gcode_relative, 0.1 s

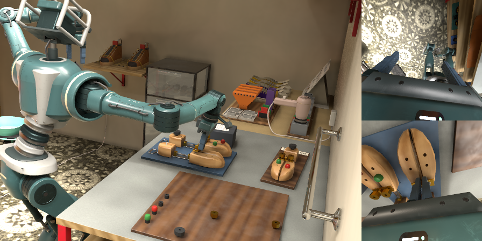R 435 -442 85, -8 16 -98, -90 -43 0, 5. L 301 288 316, 0 0 -100, 0 -100 0, 110. Base. Camera -756 -1481 728, 68 66 -32, 72 -69 7

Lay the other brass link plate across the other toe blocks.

T1 G91 G1 X-0.1 Y-0.1 Z-2.7 A0.0 B0.0 C0.0 S0.2
